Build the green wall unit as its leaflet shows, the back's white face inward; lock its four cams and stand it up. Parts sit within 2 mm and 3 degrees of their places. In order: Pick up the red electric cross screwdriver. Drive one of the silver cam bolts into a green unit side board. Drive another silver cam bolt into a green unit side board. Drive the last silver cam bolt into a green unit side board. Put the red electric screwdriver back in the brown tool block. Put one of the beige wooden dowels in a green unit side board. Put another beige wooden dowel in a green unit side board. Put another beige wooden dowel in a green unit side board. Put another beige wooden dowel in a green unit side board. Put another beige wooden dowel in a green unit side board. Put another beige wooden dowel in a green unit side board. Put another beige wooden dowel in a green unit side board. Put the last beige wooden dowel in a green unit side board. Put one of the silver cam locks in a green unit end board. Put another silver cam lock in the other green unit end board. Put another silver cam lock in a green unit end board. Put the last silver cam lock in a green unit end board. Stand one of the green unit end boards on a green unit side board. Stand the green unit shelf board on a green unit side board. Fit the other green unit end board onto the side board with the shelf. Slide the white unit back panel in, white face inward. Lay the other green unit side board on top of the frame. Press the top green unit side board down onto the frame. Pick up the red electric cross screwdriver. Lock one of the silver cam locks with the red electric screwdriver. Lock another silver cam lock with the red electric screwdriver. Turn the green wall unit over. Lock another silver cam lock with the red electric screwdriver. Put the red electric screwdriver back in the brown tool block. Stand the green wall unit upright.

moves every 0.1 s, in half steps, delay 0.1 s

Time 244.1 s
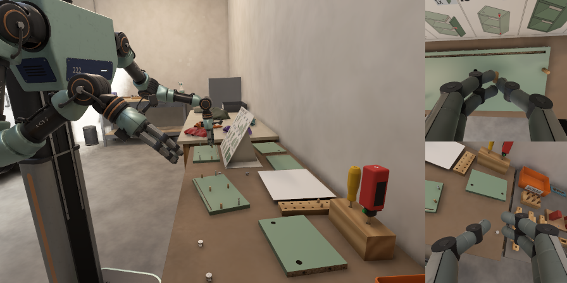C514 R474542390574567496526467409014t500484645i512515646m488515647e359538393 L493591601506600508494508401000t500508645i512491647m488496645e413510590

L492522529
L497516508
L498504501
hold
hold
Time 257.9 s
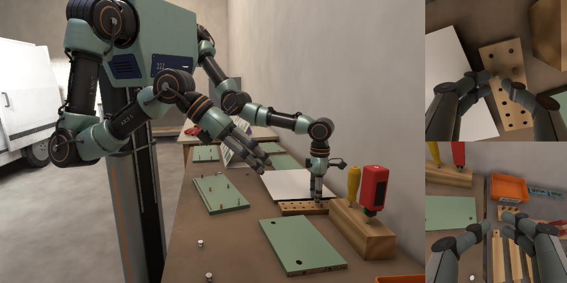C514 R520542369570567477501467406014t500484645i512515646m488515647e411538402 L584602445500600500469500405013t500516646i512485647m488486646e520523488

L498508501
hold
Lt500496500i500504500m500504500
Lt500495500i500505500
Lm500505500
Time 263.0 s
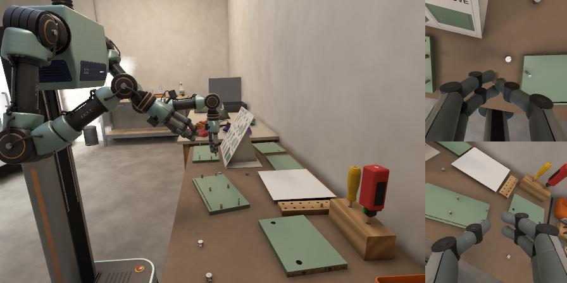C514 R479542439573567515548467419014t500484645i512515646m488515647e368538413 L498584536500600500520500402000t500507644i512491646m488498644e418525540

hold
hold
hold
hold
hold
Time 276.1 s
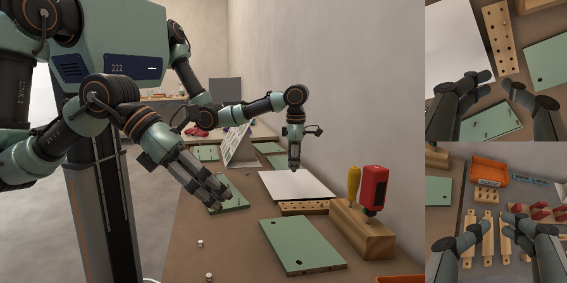C514 R499545339571567478502467406014t500484645i512515646m488515647e389541372 L565575447500600500469500405014t500516646i512486646m488485647e495535482

R497550502e497542507 L498550501e500542500
R497540502e501542502 L498540501e502540499
R498538501e503542500 L498538501e502540499
R498538501e503542498 L498538501e502542499
R498530501e505542494 L498532501e502540499
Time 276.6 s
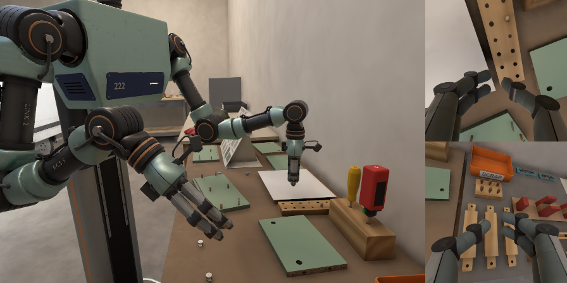C514 R499557339571567478502467406014t500484645i512515646m488515647e388552373 L565588447500600500469500405014t500516646i512486646m488485647e495547482

R498516501e507534493 L498518501e503532498
hold
hold
hold
hold
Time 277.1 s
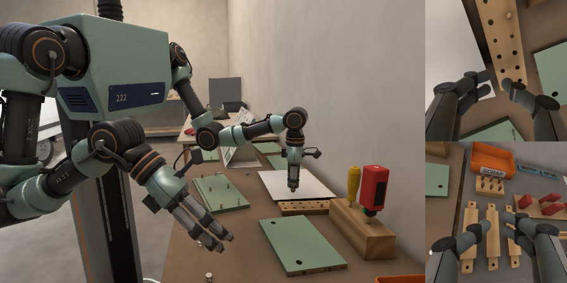C514 R499561339571567477502467406014t500484645i512515646m488515647e389558372 L565592447500600500469500405014t500516646i512486646m488485647e495553482

L503500498
L525498487
L553498474
L576498462
L584500456
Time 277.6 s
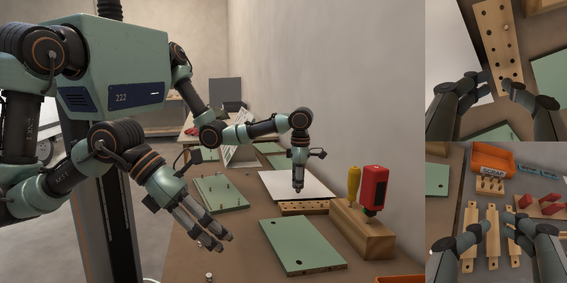C514 R499562339571567477502467406014t500484645i512515646m488515647e389558372 L570592445500600500469500405014t500516646i512486646m488485647e500550478

L564510466
L534520483
L512516496
L501504502499498498500
L498498501
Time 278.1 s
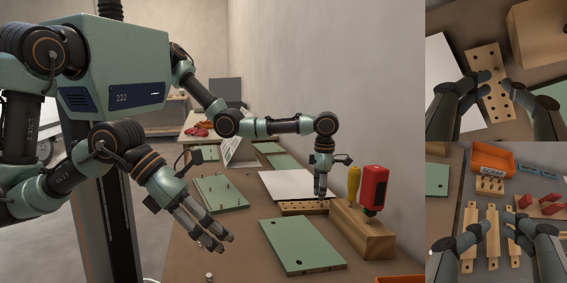C514 R499562339571567478502467406014t500484645i512515646m488515647e389558372 L584596437500600500469500405014t500516646i512486646m488485647e512539471

hold
hold
hold
L498510501
L498524501500502500500
L498528501
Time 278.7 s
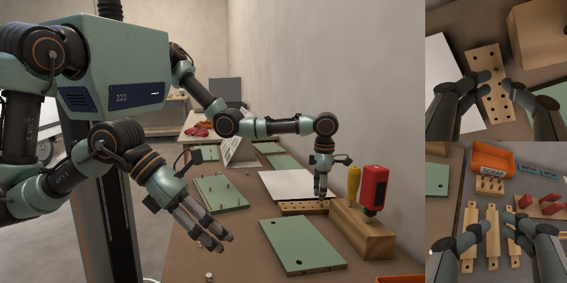C514 R499562339571567478502467406014t500484645i512515646m488515647e389558372 L584597437500600500470500405014t500516646i512486646m488485647e512539471

L498524501
L498522501
L498516501
L498508501
hold
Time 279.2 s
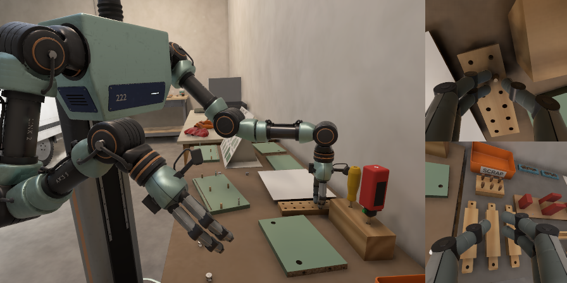C514 R499562339571567478502467406014t500484645i512515646m488515647e389558372 L584603437500600500469500405014t500516646i512486646m488485647e512539471

Lt500495500i500504500m500505500
hold
Lt500494500i500505500m500506500
Lt500494500i500505500m500506500
Lt500494500i500505500m500506500
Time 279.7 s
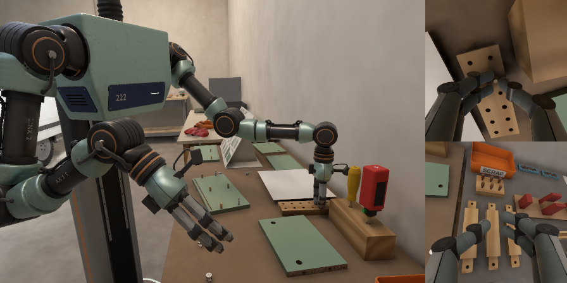C514 R499562339571567478502467406014t500484645i512515646m488515647e389558372 L584603437500600500469500405004t500511646i512489647m488490647e512539471

Lt500499500i500501500m500503500
Lt500496497i500504498m500503498
Lt500492495i500507496m500505497
Lt500488494i500510495m500507496
Lt500490495i500509496m500505497
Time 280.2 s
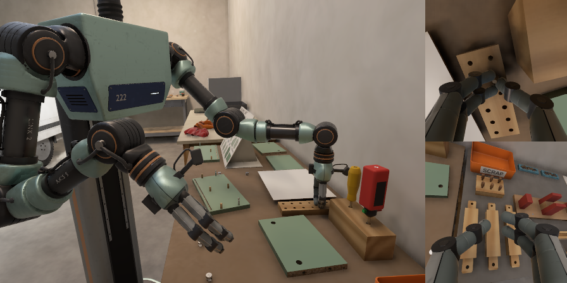C514 R499562339571567478502467406014t500484645i512515646m488515647e389558372 L584604437500600500469500405000t500508645i512491646m488496645e512539471

Lt500491496m500504498
L498490501i500510496
L498484501
L498484501
Lt500495498i500507497m500501500
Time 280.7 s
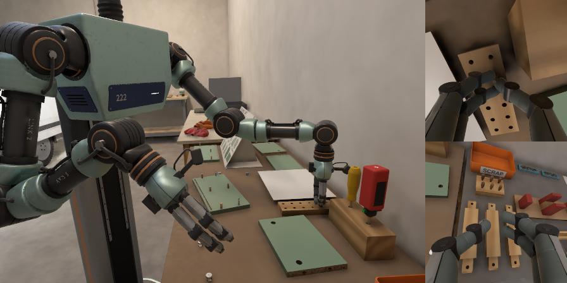C514 R499562339571567478502467406014t500484645i512515646m488515647e389558372 L584602437500600500469500405000t500507644i512491646m488498644e512539471

Lt500498499i500505498m500498501
hold
hold
L498482501t500497499
L498464501500500497500
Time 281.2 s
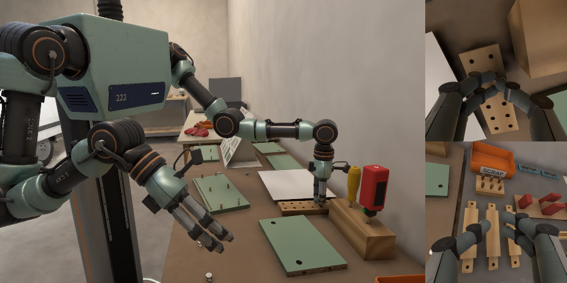C514 R499562339571567478502467406014t500484645i512515646m488515647e389558372 L584601437500600500469500405000t500508645i512491646m488496645e512539471

L491452504497502492500
L480450507495506489500
L468452511490508483500t500496499
L462456513487510475500t500494498i500507497m500502499
L456460515486512473500t500493497i500508497m500503499
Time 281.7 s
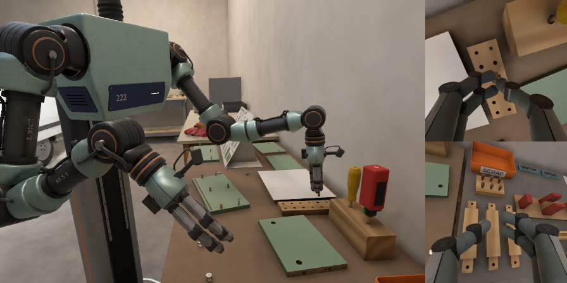C514 R499562339571567478502467406014t500484645i512515646m488515647e389558372 L580589438511599494465498406000t500508645i512491646m488496645e505545475

L453458514486512473500t500492496i500509496
L453458514484512472500t500492496i500510496m500504498
L456460515486512471500t500492496i500511496
L455458516486512471500t500492496m500504498
L453458514486512471500
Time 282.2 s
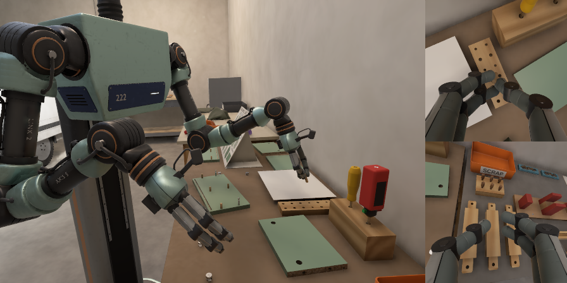C514 R499562339571567478502467406014t500484645i512515646m488515647e389558372 L569578442535591478454497411000t500507644i512491646m488498644e486557487

L453458514486512471500
L453458514486512471500
L453458514486512471500t500493497m500502499
L455458513487512472500t500492497i500511495m500503499
L463466510491510477500t500494497i500510495m500502499
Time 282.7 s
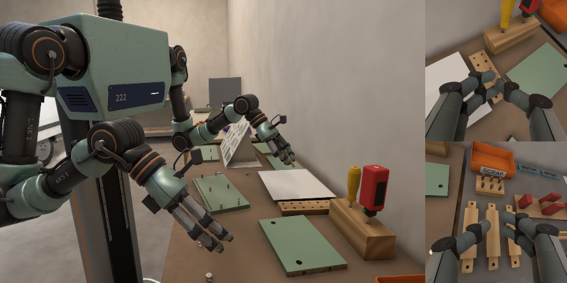C514 R499562339571567478502467406014t500484645i512515646m488515647e389558372 L557567445555575463444499417000t500507645i512491647m488498644e469560504

L470474507493506483500t500497499i500507497m500499500
L484486505496504491500t500498499i500506497
L494494502498502497500i500506498m500499501
hold
hold
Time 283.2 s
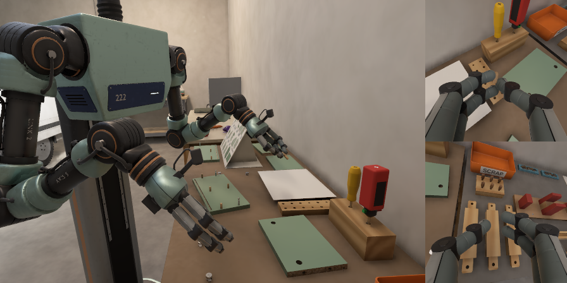C514 R499562339571567478502467406014t500484645i512515646m488515647e389558372 L552562446560567456440502420000t500508645i512491646m488497645e461558515

hold
B496503507
B489509519
B481515533
B473521547
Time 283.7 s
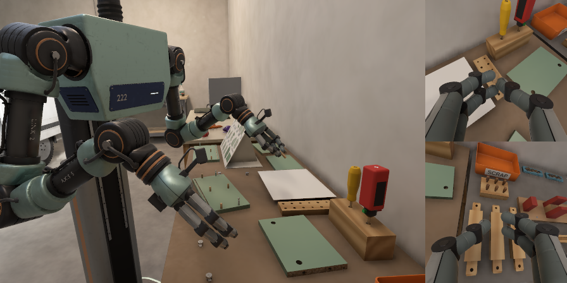C514 R501562345571567480505467406014t500484645i512515646m488515647e390558373 L551562453562567459443502418000t500508645i512491646m488497645e458558518

B466526559
B462529566
B458530572
B456531575
B458530573
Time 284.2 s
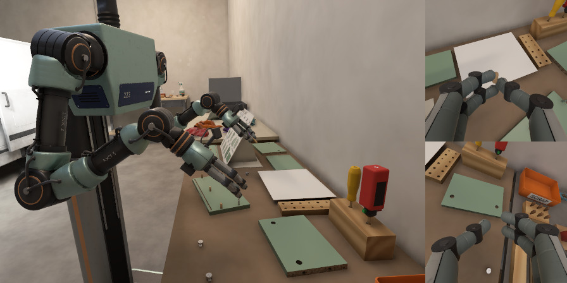C514 R510562389574567497527467410014t500484645i512515646m488515647e395558389 L534562507569567474464501407000t500508645i512491646m488497645e431558545

B461529568
B465526561
B471522551
B478516539
B487510523
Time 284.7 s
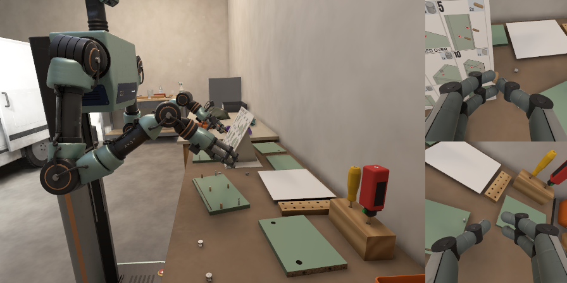C514 R509561432573567514546466418014t500484645i512515646m488515647e398558407 L505562552574567490486501401000t500508645i512491646m488497645e395558567

hold
hold
hold
hold
hold
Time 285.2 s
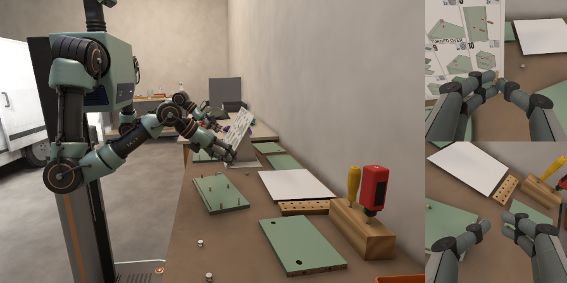C514 R509562436572567516549467419014t500484645i512515646m488515647e398558409 L502562555574567492489501401000t500508645i512491646m488497645e388558569

hold
hold
hold
L498500502
R498498500 L497506524503496508500
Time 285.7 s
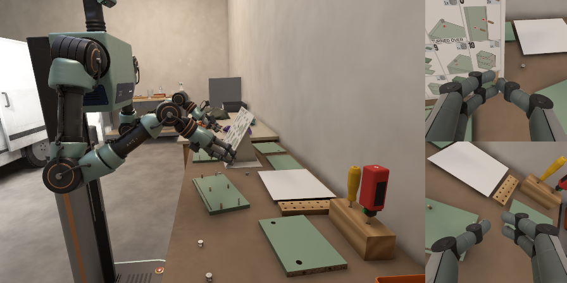C514 R509562436572567516549467419014t500484645i512515646m488515647e398558409 L502562556574567492489501401000t500508645i512491646m488497645e388558569

L495516549504494516500
L494524573504492524500
L491530589507490527500
L490530596507488527500
L490530594505486528500
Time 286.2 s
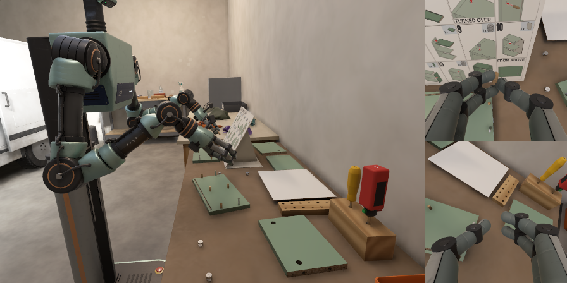C514 R509562437572567516549467419014t500484645i512515646m488515647e398558409 L500569573561580501495505400000t500508645i512491646m488497645e392550590

L490528594505486528500
L488528596503488528500
L488528594503490526500
L488528596503488526500
L486526594501488526500
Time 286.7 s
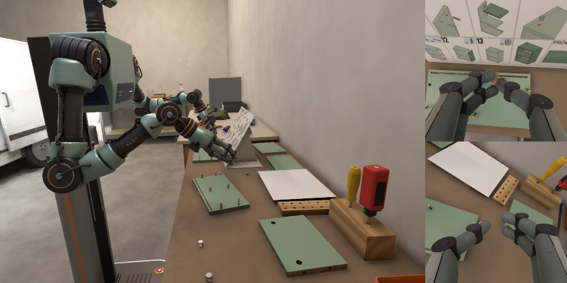C514 R509562436572567516549467419014t500484645i512515646m488515647e398558409 L498577599538592509505508400000t500508645i512491646m488497645e398536609

L484526594500488524500
L484526596500488522500
L483526592498490520500i500507497
L482526596498488520500
L480526595500488520500
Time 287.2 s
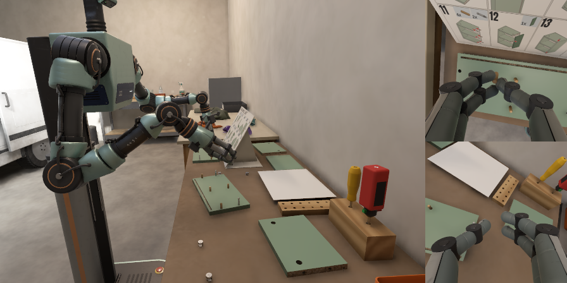C514 R509562436572567516549467419014t500484645i512515646m488515647e398558409 L494585625517598511513509401000t500508645i512491646m488497645e404530613

L479524593500488520500t500496499
L481524584498490516500t500494498i500508497m500502499
L486528558499494510500t500493497i500509496m500503498
L491530527t500492497i500510496
L497518506502498502500t500492496i500511495m500504498
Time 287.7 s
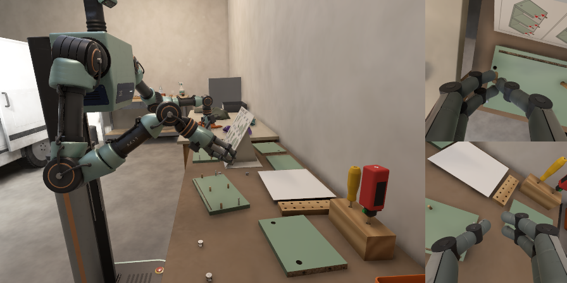C514 R509562437572567516549467419014t500484645i512515646m488515647e398558409 L490593645502600510520509402000t500507645i512491646m488498645e414530611

L498504500t500495498i500508496m500501500
Lt500498499i500507497m500499501
hold
Li500506497
hold
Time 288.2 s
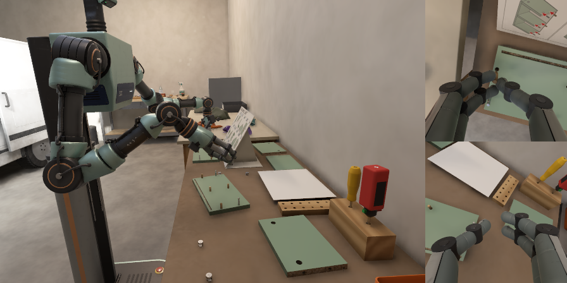C514 R509562436572567516549467419014t500484645i512515646m488515647e398558409 L490595646501599510521510403000t500508645i512491646m488497645e415531610

hold
hold
L498496498
hold
L498496498
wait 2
L498510498
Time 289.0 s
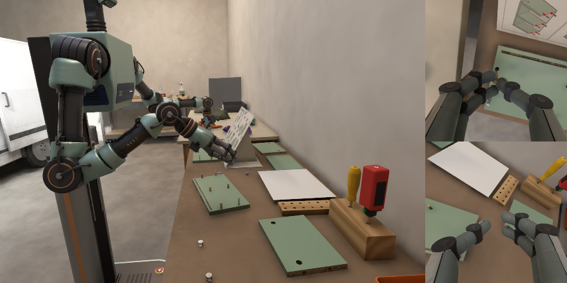C514 R509562437572567516549467419014t500484645i512515646m488515647e398558409 L490594646501599510521510403000t500508645i512491646m488497645e415531610

L496522498
L496526498
L496522498
L498518496
L498512498
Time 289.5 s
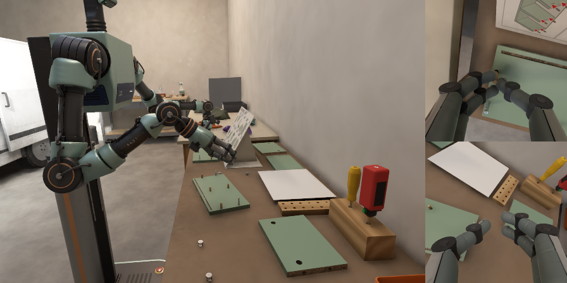C514 R509562437572567516549467419014t500484645i512515646m488515647e398558409 L489600646501599510521510403000t500508645i512491646m488497645e415533609

L500504500
hold
Li500506498
L498498498
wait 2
L498504498t500495498m500500499
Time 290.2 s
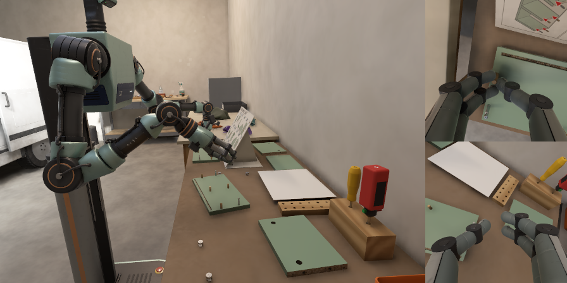C514 R509562436572567516549467419014t500484645i512515646m488515647e398558409 L489602646501599511521510403000t500508645i512491646m488497645e416534608

L498510498t500496498i500505498
Lt500499500i500502500m500501500
Lt500501500i500499500m500499500
Lt500503500i500497500m500498500
Lt500504500i500496500m500496500
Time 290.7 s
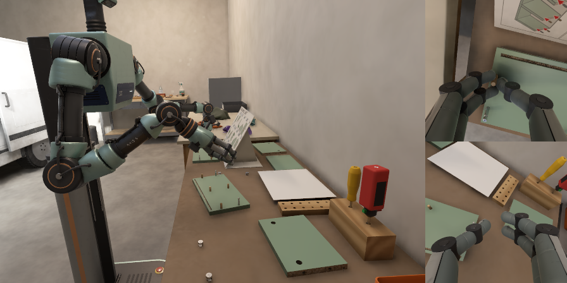C514 R509562436572567516549467419014t500484645i512515646m488515647e398558409 L489603646501599511521510403000t500509645i512491646m488497645e416534607

Lt500505500i500495500m500495501
Lt500506500i500494500m500491501
Lt500504500i500497500m500492501
Li500499500m500494501
hold
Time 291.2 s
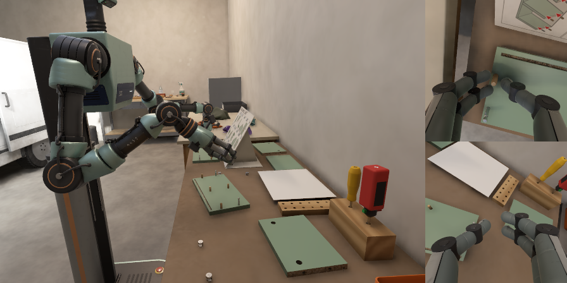C514 R509562436572567516549467419014t500484645i512515646m488515647e398558409 L489603646501599511521510403012t500515645i512485646m488488646e416534607

L500496498
L500482498
L498468498m500499500
L496462498
L498466502
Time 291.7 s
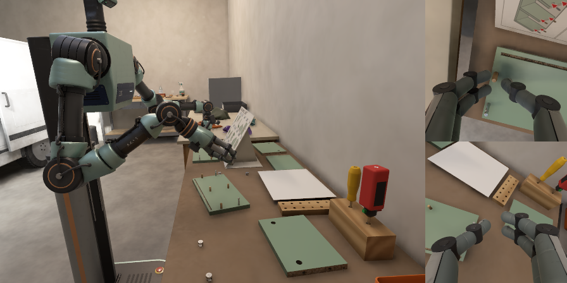C514 R509562437572567516549467419014t500484645i512515646m488515647e398558409 L489599646501599511521510403013t500516645i512485646m488486646e416533608

L499482512494500501500
L502494522488500501500
L502498522486500501500
L502500518488500501500
L499506510492500501500
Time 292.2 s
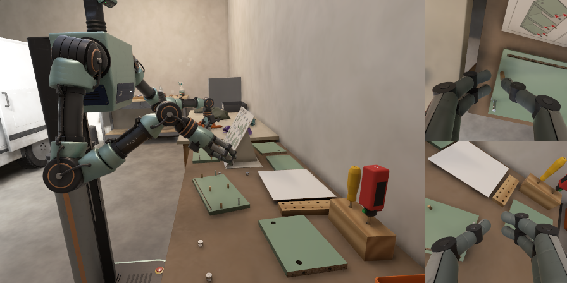C514 R509562437572567516549467419014t500484645i512515646m488515647e398558409 L490597650500600502521502402013t500516645i512485646m488486646e419530610

L498514502
L498520498
L498520498
L498524498t500501501
L498526500
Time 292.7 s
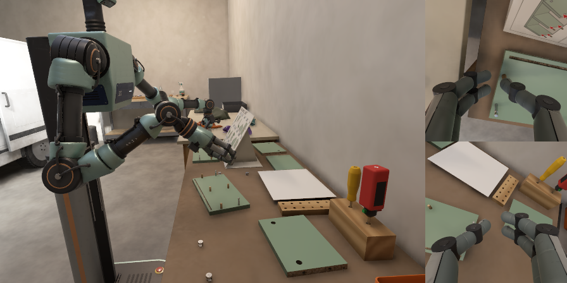C514 R508562436572567516549467419014t500484645i512515646m488515647e398558409 L490600650500600500521500402012t500514644i512485646m488486646e423530609

L498524502t500503502
hold
Lt500504503
Lt500505503
L498516502
L498496502t500505503
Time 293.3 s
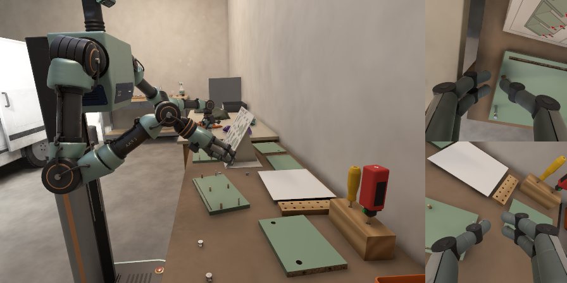C514 R508562436572567516549467419014t500484645i512515646m488515647e398558410 L490600650500600499521499402011t500514644i512485646m488486646e424530608

L498474496502500500500t500506503
L503458476504502496500t500505503
L509454449505506491500t500499500
L512458420505508487500t500497498
L516464406504510483500
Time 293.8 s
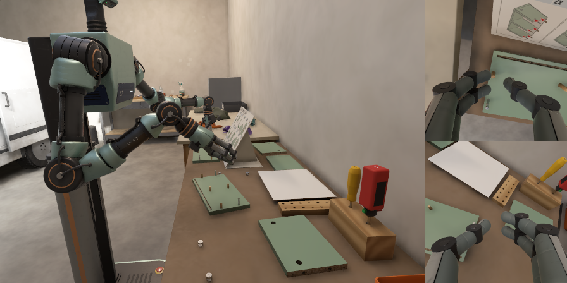C514 R509562437572567516549467419014t500484645i512515646m488515647e398558409 L492593644504600502518501402016t500518647i512485646m488486646e417530611

L516468402504510481500
L516468400504510481500
L516468398502510480500
L514466402502510478500
L512464400504510477500
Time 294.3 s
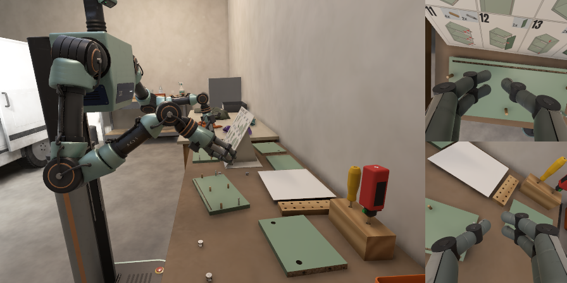C514 R509562437572567516549467419014t500484645i512515646m488515647e398558409 L496585617522597505509503400013t500516645i512485646m488486646e405531612

L510466402503510476500
L512466400501510474500
L510466402499510474500
L508464401499510474500
L506466403499510472500
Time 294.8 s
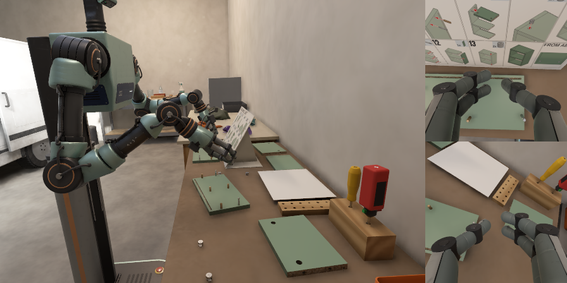C514 R509562436572567516549467419014t500484645i512515646m488515647e398558410 L500575591544590504501504400013t500516645i512485646m488486646e398537608

L506464401499512470500
L504464401499512470500
L502462405497510470500
L502464407495510470500
L503470427496508476500
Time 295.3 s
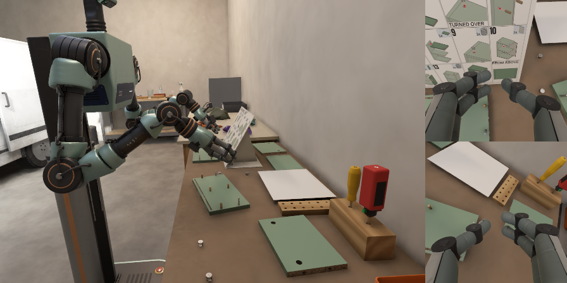C514 R509562436572567516549467419014t500484645i512515646m488515647e398558410 L501566565567574497492503400013t500516645i512485646m488486646e392552587

L501478448496506482500
L499488474
L497496492
hold
hold
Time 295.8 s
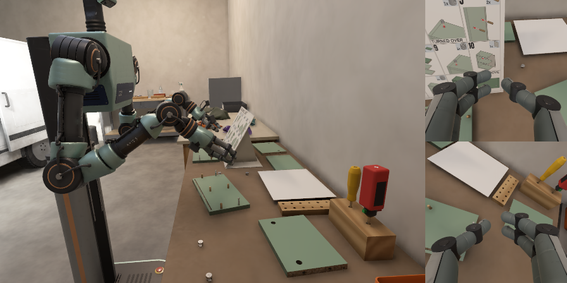C514 R509562436572567516549467419014t500484645i512515646m488515647e398558410 L502562555574567493489502401013t500516645i512485646m488486646e388559568

hold
hold
L498500500
hold
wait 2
B503497500
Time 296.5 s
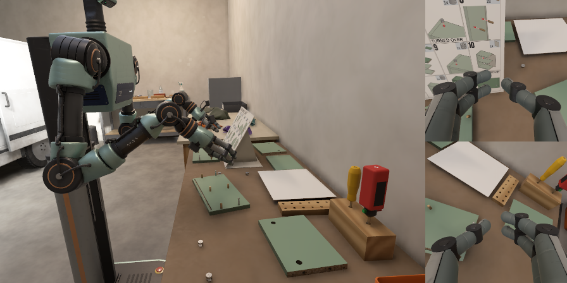C514 R509562436572567516549467419014t500484645i512515646m488515647e398558410 L502562556574567493489501401013t500516645i512485646m488486646e388559569

B511487500
B520476500
L505500491 B525470500
B523473500
B514483500
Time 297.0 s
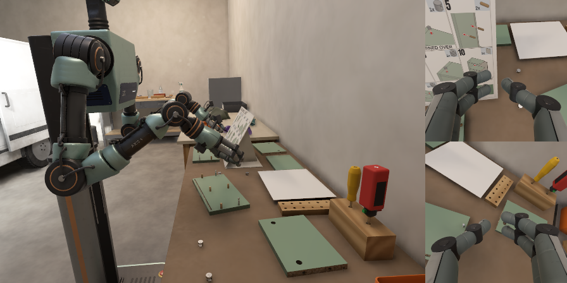C514 R516561429573567516548466419014t500484645i512515646m488515647e405558401 L509562548574567492489501401013t500516645i512485646m488486646e396559560

hold
hold
hold
hold
hold
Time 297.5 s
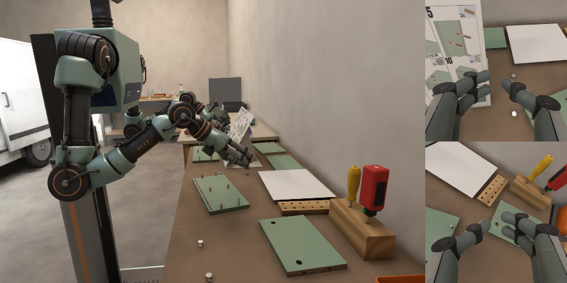C514 R519561425573567516549466419014t500484645i512515646m488515647e409558398 L512562544574567492489501401013t500516645i512485646m488486646e399558557

hold
hold
hold
hold
hold
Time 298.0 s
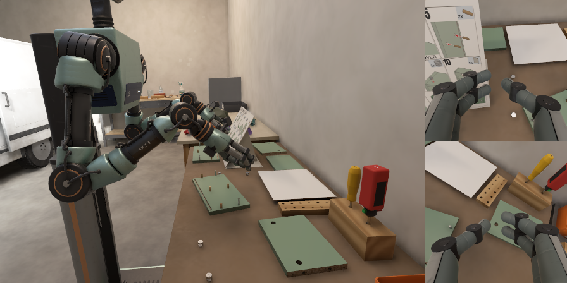C514 R520562424572567516549467419014t500484645i512515646m488515647e409558397 L513562543574567493489501401013t500516645i512485646m488486646e399559557

R487512489497498508500t500497500i500503500m500503500
R472526481494498519500
R455540471489496527500
R442552464487494533500
R437556458486494538500
